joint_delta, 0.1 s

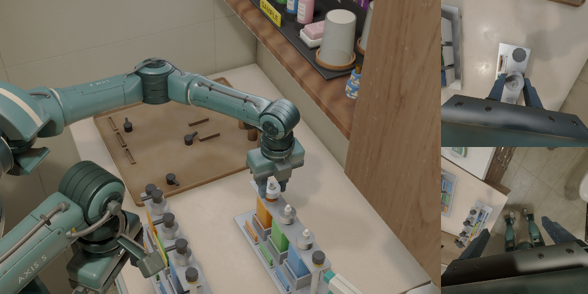R joints 119 15 -92 87 118 -97 74, 416 -9 353, 0 0 -100, 0 -100 0, 110. L joints 74 61 -68 76 78 -99 149, 497 453 147, -5 6 -100, 70 72 1, 36. Torso joints 463. Base. Camera 750 -380 1063, -30 67 -67, 92 39 -2

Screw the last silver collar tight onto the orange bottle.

R500500500500500500499500 L485524517516524533494491 B500500500
